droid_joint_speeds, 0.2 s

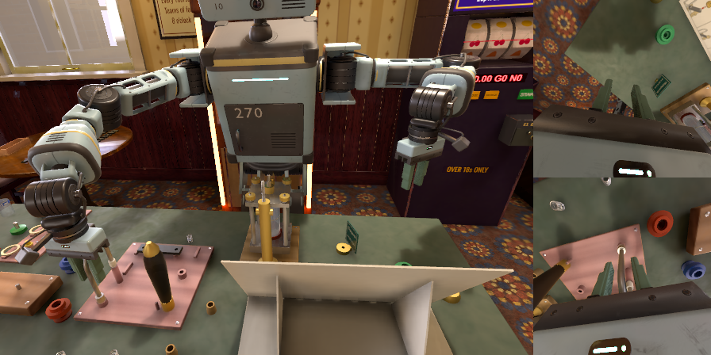R joints 109 31 -114 52 -75 70 20, 630 -336 864, 0 0 -100, -3 -100 0, 31. L joints 111 89 -95 126 87 -86 -110, 345 420 961, 0 0 -100, 54 -84 0, 34. Torso joints 456. Base. Camera 1042 137 1346, -87 -13 -47, -12 99 -5

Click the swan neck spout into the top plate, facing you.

[-0.01, 0.00, 0.00, -0.01, 0.00, 0.00, 0.00, 1.00, 0.00, 0.00, 0.00, 0.00, 0.00, 0.00, 0.00, 0.69, 0.000, 0.000, 0.000, 0.00]
